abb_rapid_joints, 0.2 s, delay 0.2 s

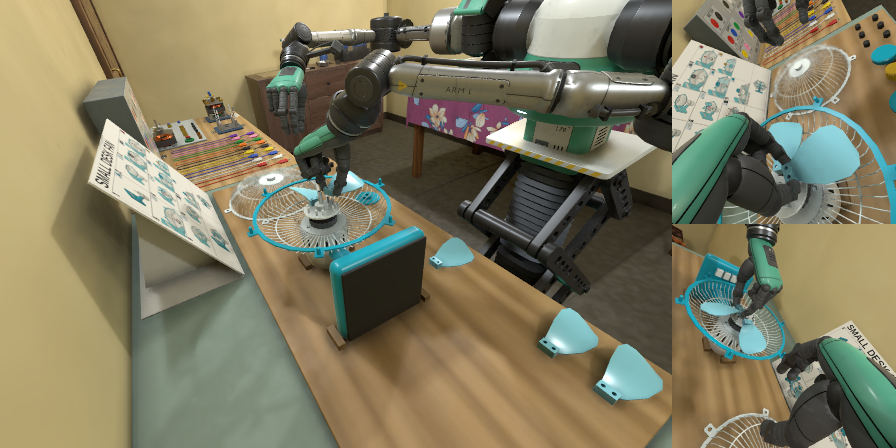R joints 89 80 -79 99 122 -52 -43, 524 -304 1033, 16 20 -97, 61 75 26, 56, tips 16 11 125, 24 82 126, 6 82 125, -10 41 66, -21 39 60. L joints 91 17 -83 75 93 -56 -14, 558 -87 982, 1 -3 -100, -37 93 -3, 9, tips 15 -30 124, 15 -61 126, 6 -45 63, -10 -43 56, -22 -42 51. Torso joints 258. Base. Camera 773 372 1246, -36 -74 -57, -87 48 -9
T_ROB_R: MoveAbsJ [88.9,80.3,-78.8,98.7,121.8,-51.7,-42.8], vmax, fine, tool0;
T_ROB_R: g_MoveTo 55.6;
T_ROB_R: Set_thumb [15.5,11.3,124.6];
T_ROB_R: Set_index [24.0,81.7,125.9];
T_ROB_R: Set_middle [6.3,82.1,125.3];
T_ROB_R: Set_ring [-9.6,40.6,66.2];
T_ROB_R: Set_little [-21.0,38.9,59.8];
T_ROB_L: MoveAbsJ [90.9,17.4,-82.8,74.7,92.7,-56.0,-14.1], vmax, fine, tool0;
T_ROB_L: g_MoveTo 8.6;
T_ROB_L: Set_thumb [15.0,-29.7,124.0];
T_ROB_L: Set_index [15.3,-61.4,125.7];
T_ROB_L: Set_middle [6.2,-45.0,63.1];
T_ROB_L: Set_ring [-10.1,-42.6,55.8];
T_ROB_L: Set_little [-21.9,-42.1,50.5];
Set_torso [257.7];
Set_base [0.0,0.0,0.0];

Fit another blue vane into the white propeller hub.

T_ROB_R: g_MoveTo 55.9;
T_ROB_R: Set_index [24.1,81.1,125.9];
T_ROB_R: Set_middle [6.4,81.9,125.2];
T_ROB_R: Set_ring [-9.7,40.6,66.2];
T_ROB_R: Set_little [-20.8,38.8,59.9];
T_ROB_L: MoveAbsJ [90.0,15.4,-81.7,70.1,95.8,-58.5,-18.3], vmax, fine, tool0;
T_ROB_L: g_MoveTo 0.0;
T_ROB_L: Set_thumb [16.1,-43.1,120.6];
T_ROB_L: Set_index [17.2,-48.2,121.6];
T_ROB_L: Set_middle [6.1,-45.0,63.0];
T_ROB_L: Set_ring [-10.2,-42.8,55.6];
T_ROB_L: Set_little [-21.5,-42.1,50.5];
Set_base [0.1,0.0,0.0];
